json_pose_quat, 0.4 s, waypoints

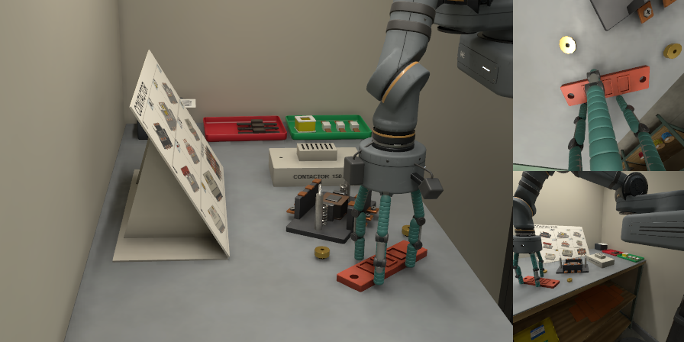R 421 419 870, 0 1 -100, -36 -93 -1, 80. Base. Camera 722 1446 1427, -9 -93 -36, -100 9 1
{"arm": {"position": [0.421, 0.419, 0.870], "rotation": [0.003, -0.983, 0.183, 0.000], "gripper": 0.080}, "base": [0.000, 0.000, 0.000]}

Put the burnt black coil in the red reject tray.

{"arm": {"position": [0.421, 0.419, 0.887]}}
